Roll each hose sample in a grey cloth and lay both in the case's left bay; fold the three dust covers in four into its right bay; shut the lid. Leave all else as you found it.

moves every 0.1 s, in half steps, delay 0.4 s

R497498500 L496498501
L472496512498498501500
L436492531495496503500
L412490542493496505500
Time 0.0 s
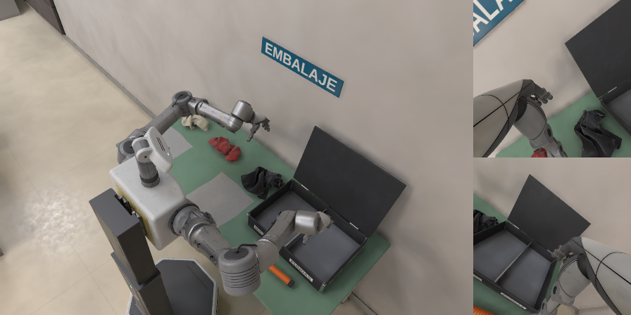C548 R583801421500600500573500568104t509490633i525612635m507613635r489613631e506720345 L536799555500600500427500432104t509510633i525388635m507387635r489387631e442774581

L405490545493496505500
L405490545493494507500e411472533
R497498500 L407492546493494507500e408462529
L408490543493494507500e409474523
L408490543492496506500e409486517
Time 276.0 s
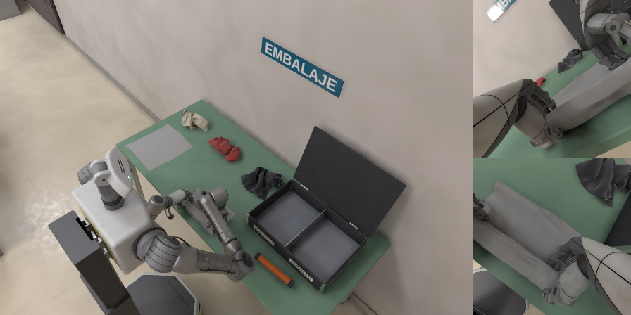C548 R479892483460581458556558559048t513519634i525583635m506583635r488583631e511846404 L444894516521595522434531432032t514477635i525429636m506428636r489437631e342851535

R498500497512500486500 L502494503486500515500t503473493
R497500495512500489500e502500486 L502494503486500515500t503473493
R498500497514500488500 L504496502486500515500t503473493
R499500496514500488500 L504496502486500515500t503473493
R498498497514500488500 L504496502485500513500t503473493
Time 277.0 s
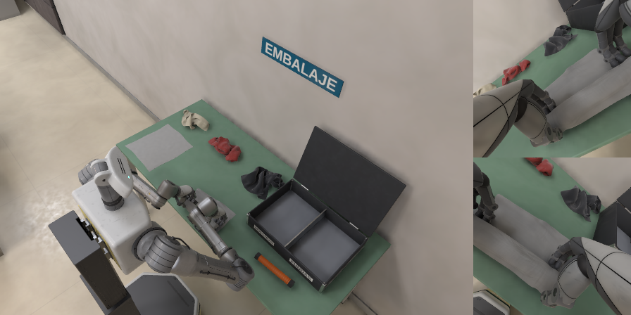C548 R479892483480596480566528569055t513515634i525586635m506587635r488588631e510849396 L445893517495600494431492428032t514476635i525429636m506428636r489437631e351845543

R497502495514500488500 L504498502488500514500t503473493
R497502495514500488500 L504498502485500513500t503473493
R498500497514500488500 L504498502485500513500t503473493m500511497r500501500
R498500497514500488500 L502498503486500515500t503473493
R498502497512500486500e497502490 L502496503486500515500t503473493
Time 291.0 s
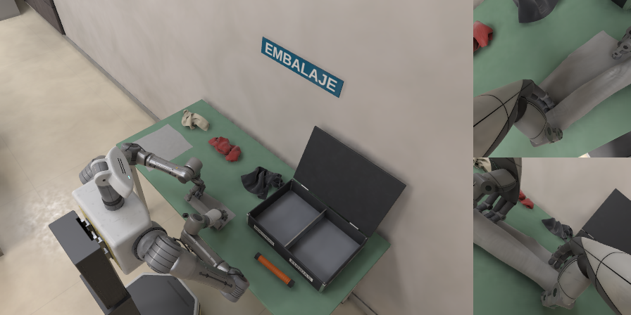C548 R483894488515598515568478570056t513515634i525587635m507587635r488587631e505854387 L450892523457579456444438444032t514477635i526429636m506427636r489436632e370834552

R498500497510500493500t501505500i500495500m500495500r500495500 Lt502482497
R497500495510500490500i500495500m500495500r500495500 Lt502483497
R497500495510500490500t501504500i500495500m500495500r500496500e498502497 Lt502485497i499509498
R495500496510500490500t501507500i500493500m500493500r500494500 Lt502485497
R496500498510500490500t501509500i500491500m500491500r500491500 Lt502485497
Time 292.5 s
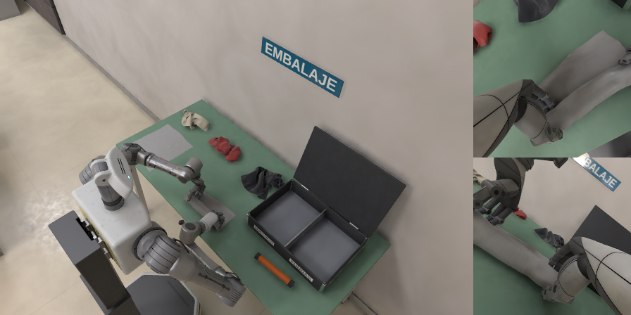C548 R483894488530591530564458564033t514523635i525572636m507573636r488568633e502857384 L450892523457579456445438444032t514476635i526428636m507428637r489437632e370834552

Rt503527493 Lt503472492
Rt503527493 Lt502477494i498512496m500508497r500497500
Rt503527493 L498496497502500499500t501490497i499502498m500499498r500489500
Rt503527493 L498496497503500498500t500502499i499492499m500492499r500483500
Rt503527493 L498496497t499506499i500490499m500491499r500487500
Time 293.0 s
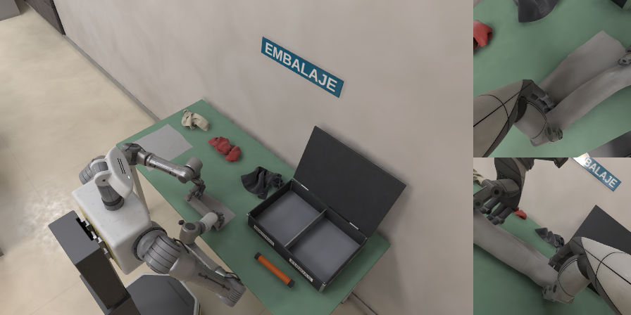C548 R483894488530591530564458564033t514523635i525572636m507573636r488566632e502857384 L451892523457579456445438444032t514476635i525428636m506427637r489438632e370834552

R500498500495500503500t503527493 L498496497502500499500t499508500i500490500m500491499r500489500
R504496502490500510500t503527493 L498496497t500501500i500499500m500500499r500498500
R505496504488500514500t503526493e515486514 L496496498503500498500t500501500i500499500m499500500r500497500
R504494502486498515500t502521495i499488496m500493497 L498496497507500495500t500503500i500497500m500498500r500495500
R504496502486500515500t502523494i499487496m500492497 L498498497509500491500t499506500i500495500m500494500r500493500
R502496503485500513500t503526493i499486495m500491497 L498498497512500489500i500496500
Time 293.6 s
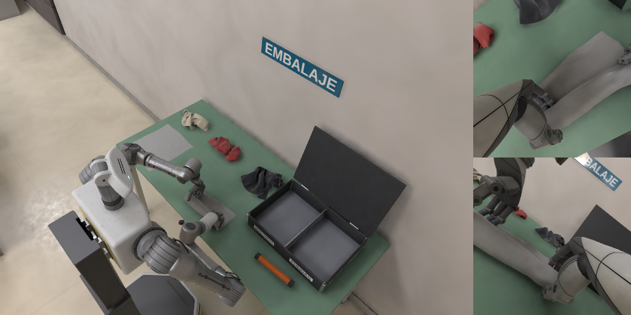C548 R483894488528592528565461565033t514523635i525572636m507573636r488566632e503856385 L450892523458580457444440443048t513481634i525417635m507417635r489420632e370834552

R502494503485500513500t503526494i499485496 L496498498514500488500m500498500
R503494505486500515500t502520496i499489497m499493498 L498498497512500486500
R505496504486500515500t502515497i499491498m499494499 L500498497512500486500
R504496502486500515500t502516497 L499498498512500486500
R504496502486500515500t502517497e515486521 L499500498514500488500
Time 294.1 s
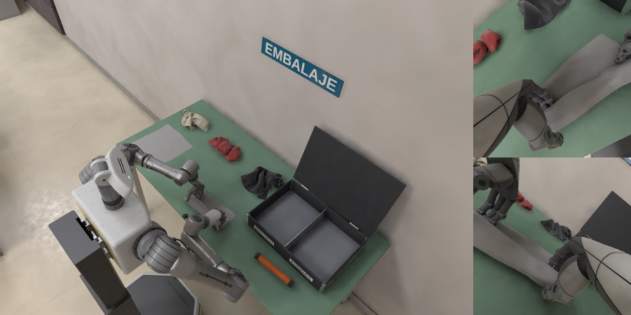C548 R484893488515598515568479570033t514523635i525572636m507573635r488565632e506853388 L450892523464586464440449438055t513485634i525414635m506413635r489413632e366835551

R502496503485500513500t502515497i499492498 L498500497514500488500
R505496504485500513500t502517496i499491497 L498500497511500487500e486504498
R505496504486500515500t502519496i498489497m500493498 L498500497511500487500
R505496504486500515500t502521495i498488496 L498500497514500488500
R505496504486500515500t502523494i498487496m500492497 L498500497514500488500
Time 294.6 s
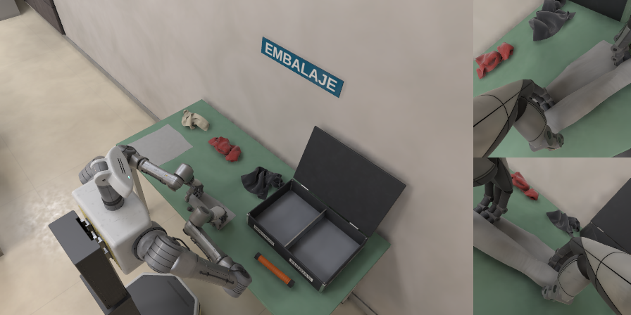C548 R485893489501600501570499571033t514523635i525572636m507573636r488565632e509850393 L451892523475594475434465433056t513485634i525414635m506413635r489413632e362838550

R504496502486500515500t503526494i498485496m499491497 L499500498512500486500
R502496503486500512500t503527493 L499500498512502486500
R503496505486500512500t503525494i499486496 L498500497514500488500
R504498502486500515500t502521496i499488497m500492498 L498500497514500488500
R505498504486500515500t502520496m500493498 L498502497512500486500
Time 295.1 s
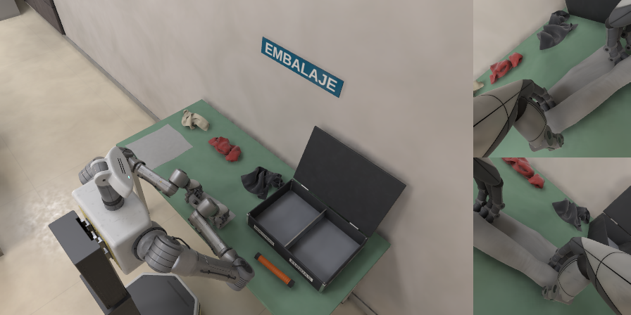C548 R486893490487598487569519570033t514523635i525572636m507573636r488565632e511847398 L451892523486598487431481430056t513485634i525414635m506413635r489413632e357840548

R505498504486500515500t502516496i499490497 L498502497512500486500
R504498502486500515500t502517496r500499499e509484523 L499500498514500488500
R504498502485500513500t502516497 L499502498514500488500
R504498502485500513500t502518496i499489497 L499502498512500486500
R502500503486500515500t502516497i499491498 L498502497511500487500e490506493
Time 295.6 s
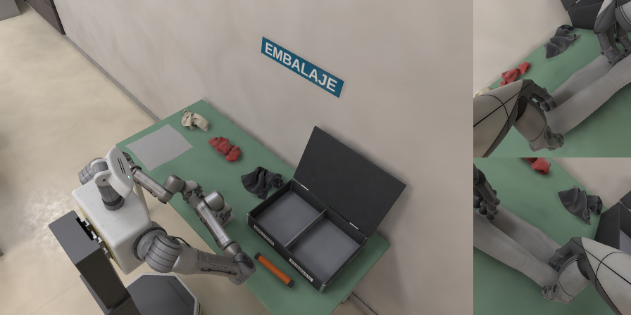C548 R486892491474593473565537566033t514523635i525572636m507573636r488564632e512845404 L451893524499600499430498429056t513485634i525414635m506413635r489413632e353843544

R505498504488500514500t502516497 L498502497514500488500
R504500502488500514500t502516497 L499500498514500488500
R503500500490500510500t502516497 L499500496509500491500
Rt502516497
Rt502516497
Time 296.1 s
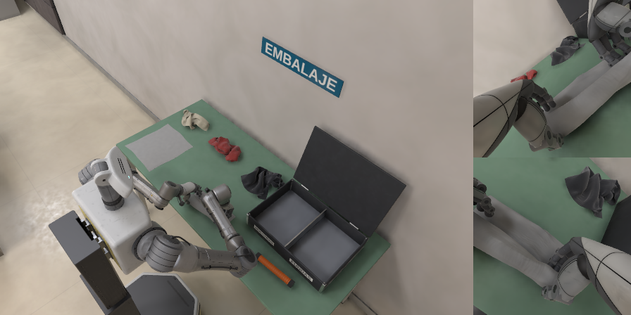C548 R487892492462584461559555560033t514523635i525572636m507573636r488564631e513842410 L451894524510599511431515430056t513485634i525414635m506413635r489413632e350846541

Rt502516497
R499498498t502516497 Lt500499500i500501500r500501500
Rt502516497 L500498500502500496500t501495500i500504500m500504500r500504500
Rt502516497 L499498498506500491500i500505500r500505500
Rt502516497 L498500497509500489500t501495500i500505500m500504500r500505500
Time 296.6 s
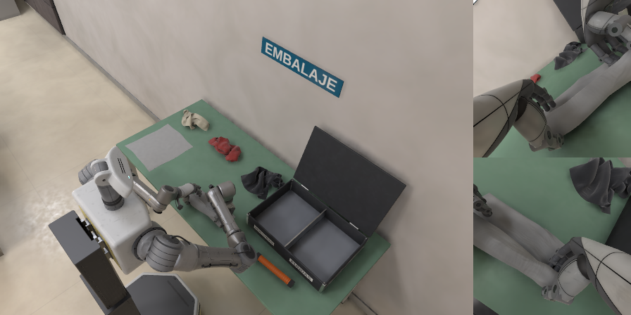C548 R487892492457579456555562556033t514523635i525572636m506573636r488564631e513841412 L451894524515597516431522431056t513485634i525414635m506413635r489413632e348847540

Rt502517496i499490497 L498500497510500490500t501495500i500504500m500505500r500505500
Rt502520496i499489497m500493498 L498500497510500490500t501493500i500506500m500507500r500507500
Rt502522495i498488496m500492497 L498498497509500489500t501491500i500509500m500510500r500509500
Rt503524494i498486496m500491497 L498500497510500490500t502490500i500511500m500511500r500510500
Rt503526494i498485496 L498500497510500490500t502490500i500507500m500506500r500506500e498502497
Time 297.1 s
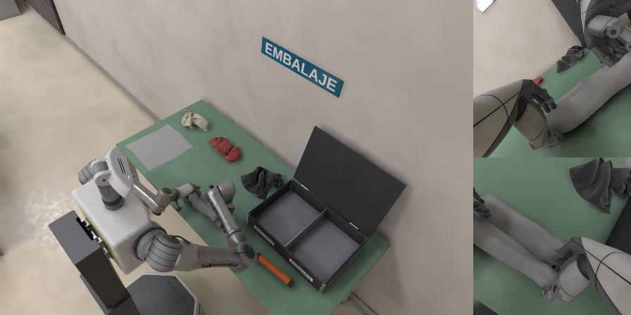C548 R487892492457579456556561556033t514523635i525572636m506573636r488564631e513841412 L452894524522595522433531432045t514480634i525419635m506418635r489419632e346849538

Rt503528493i498484496m500490497 L498500497507500493500t500501500i500506500m500506500r500505500
Rt503528493 Lt501495499i499504499m500503499r500505500
Rt503527493i498484495 Lt501486497i499509498m500506498r500505500
Rt503528493 Lt502476494i498512496m500507497
Rt503528493 Lt503473493i498514496m500509497
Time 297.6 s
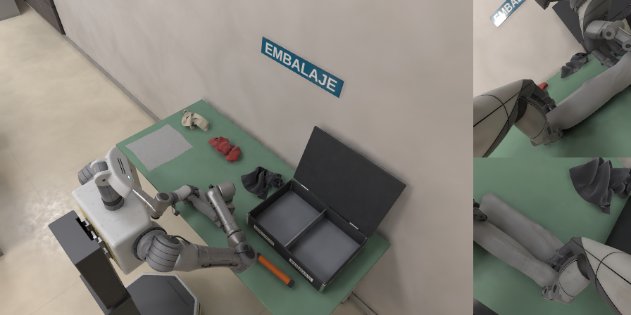C548 R487892492457579456556561556033t514524635i525572636m507573636r488564631e513841412 L451894524530591530437542435033t514476635i525427636m506426636r489430632e344850536

Rt503528493 Lt503475494
Rt503528492r500499500 Lt502481496i499510497m500507498
Rt503528492 Lt501486497i499507498m499505498
Rt503528492 Lt501486497
Rt502523494i499487496m499492497r500503501 Lt501486497
R499498496503500500500t501510497i499498498m499500498r500511501 Lt501486497
Rt500498499i500508499m500508499r500514500 Lt501486497
